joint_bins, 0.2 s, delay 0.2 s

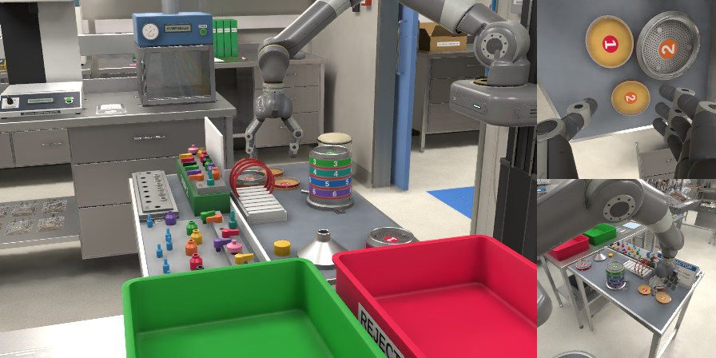R joints 47 57 41 88 -61 60 4, 645 -207 80, 1 0 -100, 98 -19 1, 91, tips 0 -58 176, 30 57 178, 0 56 178, -30 57 178. Torso joints 884. Base. Camera 962 1497 539, -17 -94 -30, -98 18 -1

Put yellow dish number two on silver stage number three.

127 131 126 126 128 126 128 160 128 128 128 128 128 128 128 128 128 128 128 128 128 128 128 128
